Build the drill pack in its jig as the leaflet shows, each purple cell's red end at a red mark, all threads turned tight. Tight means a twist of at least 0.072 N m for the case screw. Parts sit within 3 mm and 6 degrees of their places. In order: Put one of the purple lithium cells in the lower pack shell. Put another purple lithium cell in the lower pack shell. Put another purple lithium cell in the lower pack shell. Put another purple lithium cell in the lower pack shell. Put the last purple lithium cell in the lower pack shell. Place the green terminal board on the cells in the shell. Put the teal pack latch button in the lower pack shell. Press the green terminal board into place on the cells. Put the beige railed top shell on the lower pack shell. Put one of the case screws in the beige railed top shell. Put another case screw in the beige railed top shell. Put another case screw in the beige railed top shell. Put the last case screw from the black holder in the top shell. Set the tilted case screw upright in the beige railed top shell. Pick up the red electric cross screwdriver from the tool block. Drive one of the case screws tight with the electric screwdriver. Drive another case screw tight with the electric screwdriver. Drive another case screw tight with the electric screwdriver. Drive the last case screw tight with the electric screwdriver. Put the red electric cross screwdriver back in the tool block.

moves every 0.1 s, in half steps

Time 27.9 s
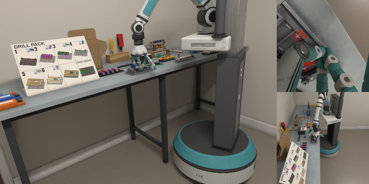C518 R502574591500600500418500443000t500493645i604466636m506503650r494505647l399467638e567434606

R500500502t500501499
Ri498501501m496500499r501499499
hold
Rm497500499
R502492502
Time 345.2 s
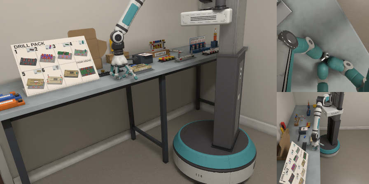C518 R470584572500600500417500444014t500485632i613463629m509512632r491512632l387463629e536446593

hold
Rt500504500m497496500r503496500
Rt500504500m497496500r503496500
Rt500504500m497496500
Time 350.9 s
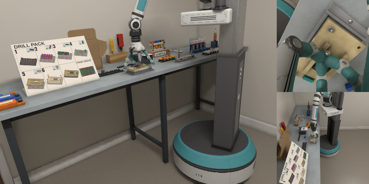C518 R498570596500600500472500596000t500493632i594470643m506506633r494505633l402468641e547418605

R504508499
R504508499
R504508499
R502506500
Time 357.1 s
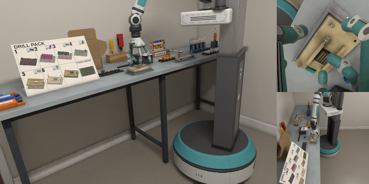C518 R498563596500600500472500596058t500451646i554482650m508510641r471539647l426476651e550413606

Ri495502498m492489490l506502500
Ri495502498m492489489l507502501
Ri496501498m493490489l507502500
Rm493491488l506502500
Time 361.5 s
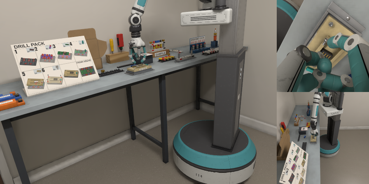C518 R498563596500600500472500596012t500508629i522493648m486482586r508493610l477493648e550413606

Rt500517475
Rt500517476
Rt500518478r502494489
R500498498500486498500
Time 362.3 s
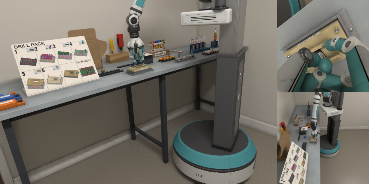C518 R497563595503600503434500575013t500510630i519494647m486482586r508494610l480494647e549414605

R500498498502438500500t500517476
R500498498502438498500
R499498496501438496500t500516479r502493489
R499498496503438493500t500516480
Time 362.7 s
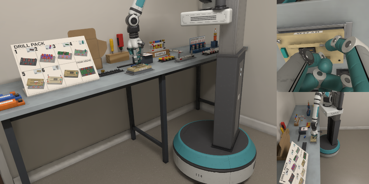C518 R497563594504600506407501536013t500511630i519494647m486482586r508494610l480494647e549415603

R497498496505440491500
R498500498504440487500
R500500498503442483500t500516478
R499498496504444477500
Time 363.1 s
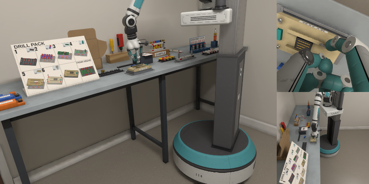C518 R496563594511599512401512491013t500511630i519494647m486482586r508494610l480494647e548418601

R497498496507446470500t500516476
R497500496508452464500
R495502497509456458500t500516479
R495502495509458456500t500516480
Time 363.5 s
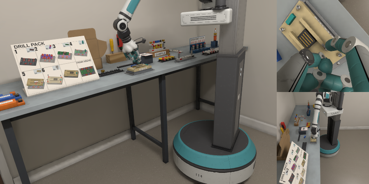C518 R495563593532591527418541459013t500511630i519494647m486482586r508494610l480494647e542429597

R497500494507460454500
R499500496504470465500
R502500500503486483500t500516479
Rt500516478
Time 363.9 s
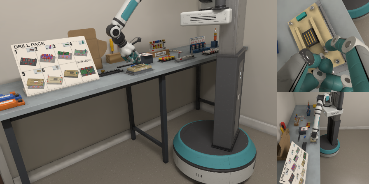C518 R495564593544582537437558448014t500511630i519494647m486482586r508494610l480494647e538442593

Rt500516477
R502498500
Rt500515480i498500499l502500500
hold
hold
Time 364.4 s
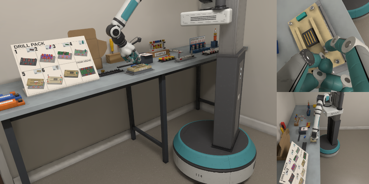C518 R495564593544582537437557448014t500511630i518494646m486482586r508494610l482494647e538442593

hold
Rt500515479
Rt500516478
hold
Rt500515480
Rt500515481
hold
Rt500515480
Rt500515479
Rt500515478
R502500500
R502506500t500515480
R502510502t500515481
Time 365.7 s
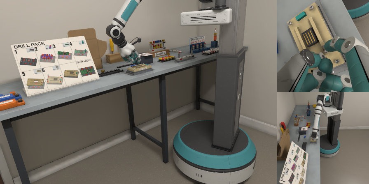C518 R495564593544582537437557448014t500512629i517494646m486482586r508494610l482494647e538443593

R502510502
R504510501t500515480
R504510499t500515479
R502508500t500515478
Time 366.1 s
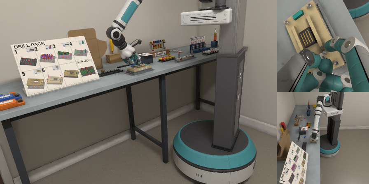C518 R495567593544582537437557448014t500512630i517494646m486482586r509494610l482494647e537445592

Rt500516477
hold
Rt500515480
Rt500515481
R502500500
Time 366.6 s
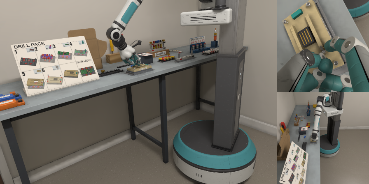C518 R495568593544582537437557448014t500512630i517494646m486482585r508494610l482494647e537445592

R502504502t500515480
R502506502t500515479
R502508502t500515478
R504508499
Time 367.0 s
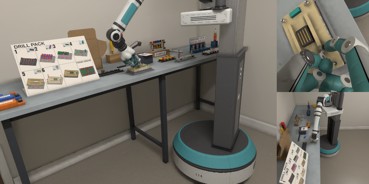C518 R494570593544582537437557448014t500512629i517494646m486482585r509493610l482494647e536447592

R504506499t500515481
R502502500
R502502502
hold
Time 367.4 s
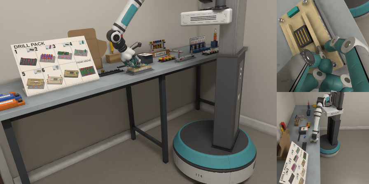C518 R494571593544582537437557448014t500512630i517494646m486482585r509494610l482494647e536448592

Rt500515480
Rt500515479
Rt500515478
Rt500515478
Rt500515481i498501500l502501500
hold
Rr501493489
hold
Rt500515480
Rt500515479
hold
Rt500514481
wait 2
Rt500505495m501501504r499497496
hold
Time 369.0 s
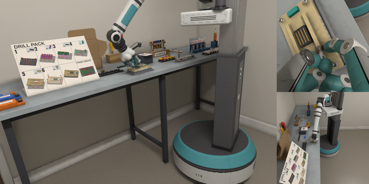C518 R494571593544582537437557448014t500511631i515495646m486482585r508493609l484495647e536448592

R504498501
Rm501500504
Rt500506494
Rt500505495r500497496
Ri498501500l502501500
hold
Rr500497497
Ri498501500l502500500
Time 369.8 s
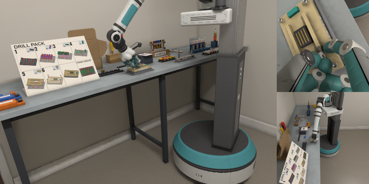C518 R495571593544582537437557448014t500511631i513496646m486482584r509493610l486496647e536448592

Rt500505496l502500500
Ri498500500
Ri498500500l502501500
Rl502501500
Ri498501500
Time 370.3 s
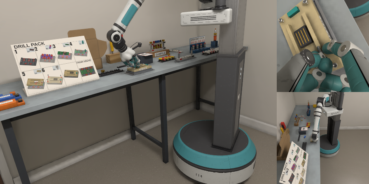C518 R495571593544582537437557448014t500511633i512496647m486482584r509493610l488496648e536448592

Rt500506494l502501500
hold
Ri498501500
Rt500505496
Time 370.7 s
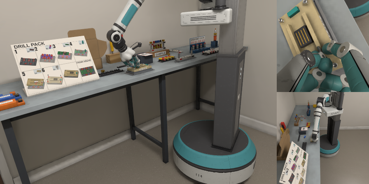C518 R495571593544582537437557448014t500511632i511497647m486482584r509493610l488496648e536448592

Rt500505496i498500500
R502496500
R502492500i498500500
R502492502i498500500
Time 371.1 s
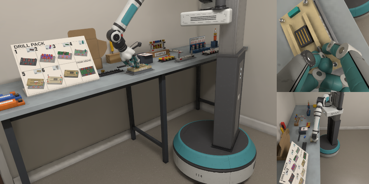C518 R494570593544582537437557448014t500511633i511497648m486482584r509493610l488496648e536447592

R504492501
R504492501i497500499l502500500
R502492500i495500498l503499500
hold
